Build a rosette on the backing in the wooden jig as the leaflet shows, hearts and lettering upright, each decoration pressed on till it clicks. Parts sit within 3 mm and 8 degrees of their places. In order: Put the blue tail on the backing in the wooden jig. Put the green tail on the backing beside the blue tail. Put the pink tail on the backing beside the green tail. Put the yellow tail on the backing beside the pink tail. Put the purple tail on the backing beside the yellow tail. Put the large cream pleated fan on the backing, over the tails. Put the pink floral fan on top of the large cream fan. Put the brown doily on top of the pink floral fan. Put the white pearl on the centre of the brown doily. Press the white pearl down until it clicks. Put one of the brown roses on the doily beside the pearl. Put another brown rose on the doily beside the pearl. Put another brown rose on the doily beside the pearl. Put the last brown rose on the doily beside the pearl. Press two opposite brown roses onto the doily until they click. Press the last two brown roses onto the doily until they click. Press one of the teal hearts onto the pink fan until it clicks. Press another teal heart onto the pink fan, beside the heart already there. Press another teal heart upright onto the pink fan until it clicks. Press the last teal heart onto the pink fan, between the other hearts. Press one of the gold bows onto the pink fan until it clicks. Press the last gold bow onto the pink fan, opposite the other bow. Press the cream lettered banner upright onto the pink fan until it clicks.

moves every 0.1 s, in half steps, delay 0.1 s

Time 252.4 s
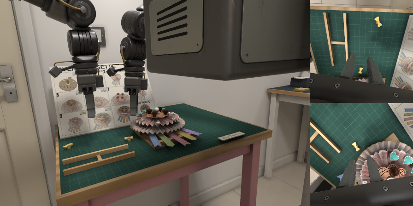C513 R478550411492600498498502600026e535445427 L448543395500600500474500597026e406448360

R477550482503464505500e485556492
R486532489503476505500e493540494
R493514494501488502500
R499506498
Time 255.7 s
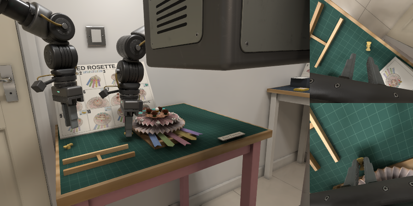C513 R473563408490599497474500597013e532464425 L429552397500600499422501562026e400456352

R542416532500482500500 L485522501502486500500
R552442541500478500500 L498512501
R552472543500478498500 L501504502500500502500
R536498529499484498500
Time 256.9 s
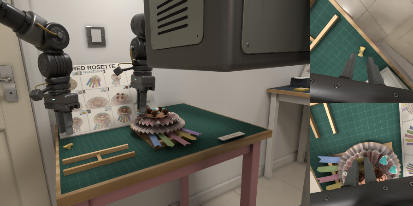C513 R485548417490599496456500590013e544450436 L425557397500600500414500550026e399459351

R500522498500496500500
R502526499
R502522500
R500516500
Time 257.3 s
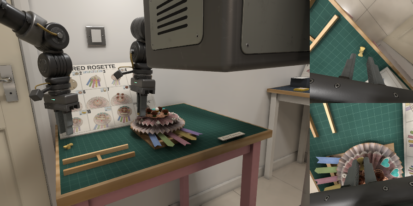C513 R485551417491599495454500589013e543453436 L425557397500600500414500550026e399459351

R500514500
R500512500
R500514500
R500514500
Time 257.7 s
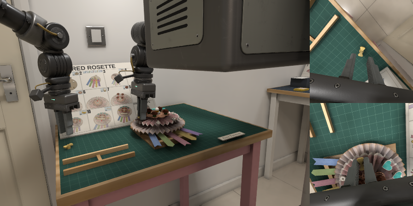C513 R485554417491599495454500589013e543455436 L425557397500600500414500550026e399459351

R500514500
R502514500
hold
R502512500
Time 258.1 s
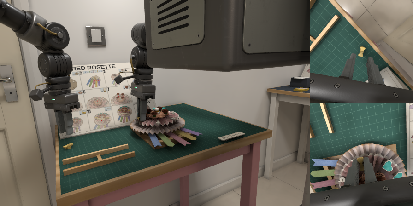C513 R485555417490599496454499589012e543456435 L425557397500600500414500550026e399459351

hold
hold
R502512500
R502514500
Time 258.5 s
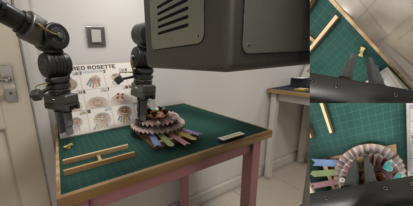C513 R485555417490599496454499589012e543456435 L425557397500600500414500550026e399459351

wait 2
R502504500
R501498502499504498500
R501496502
R501496502500502500510
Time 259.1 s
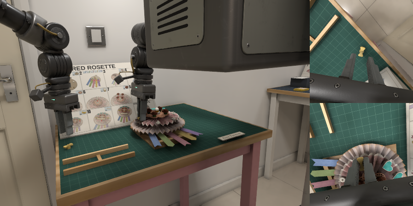C513 R485555417490599495455500589012e543456436 L425557397500600500414500550026e399459351

hold
hold
hold
R500498500 L500502500
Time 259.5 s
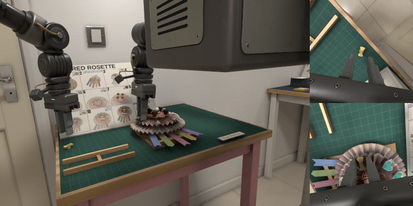C513 R485554417490599495456500590022e543455436 L425557397500600500414500550026e399459351

R500484500 L500510500
R504464499500504498500 L500518500
R532446503499518498500 L500514498
R566442507497536495540
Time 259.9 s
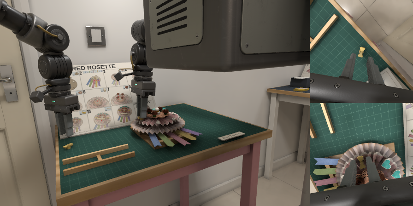C513 R485551417491599495456500590022e544453436 L425559397500600500414500550026e399460351

R598452513497552495540
R616468515497562493540
R622478514497566493540
R624480515497568493540
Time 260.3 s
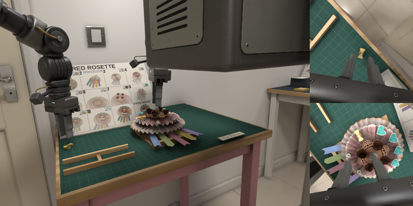C513 R502541419492600497488502599054e558447444 L425560397500600500414500550026e399460351

R624486513497568493540
R624494513497568493527e596492527 L500500500
R626504513497568493500e601496524
R626510515497568493500
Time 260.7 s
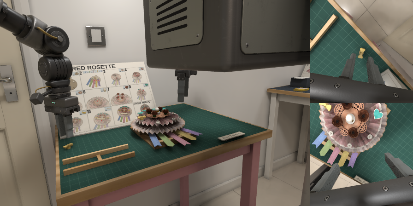C513 R527538422495600498534503594109e579445452 L425560397500600500414500550026e399460351

R624516515499568494500
R618516513499566494500
R606514511499558494500
R588512508499548496500
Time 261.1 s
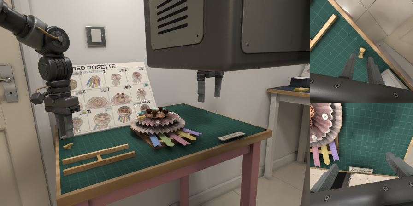C513 R552541425498600499574502568109e600447455 L425560397500600500414500550026e399460351

R562510506501534496500
R540506503501522496500e533498498
R520502503500510498500
hold
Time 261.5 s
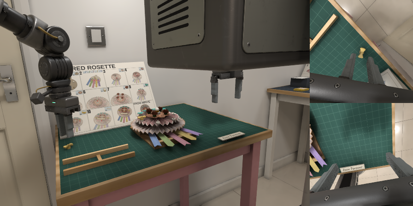C513 R566543426500600500589500546109e613449454 L425560397500600500414500550026e399460351

hold
hold
L500516500500502500500
L500534500500504500500
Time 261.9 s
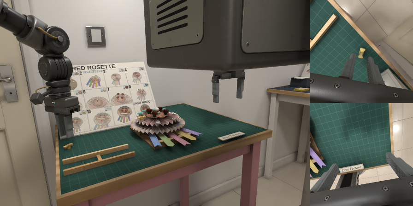C513 R567543427500600500590500545109e614449454 L425560397500600500414500550026e399460351

L500546500500504500500
L500544500
L500532500
L500516498
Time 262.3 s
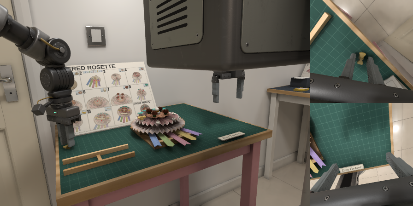C513 R566543427500600500590500545109e614448454 L425569397500600500415500552026e400465352

L500506498
hold
hold
L500500500500502500480
hold
